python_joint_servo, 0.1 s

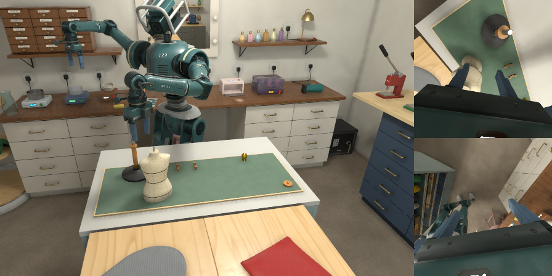R joints 8 116 5 106 118 -94 17, 343 -439 346, 0 0 -100, 0 -100 0, 110. L joints 84 48 -66 67 78 -106 -64, 553 389 240, 0 0 -100, -98 -18 0, 60. Torso joints 490. Base. Camera 1153 1212 730, -69 -57 -45, -64 77 0
right.servo_j([0.132, 2.017, 0.084, 1.853, 2.059, -1.649, 0.292])
right.gripper.move(0.110)
left.servo_j([1.460, 0.844, -1.144, 1.163, 1.365, -1.854, -1.119])
left.gripper.move(0.060)
torso.move(0.490)
base.move(0.000, 0.000, 0.000)

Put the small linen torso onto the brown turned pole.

left.servo_j([1.481, 0.832, -1.123, 1.034, 1.320, -1.862, -0.883])
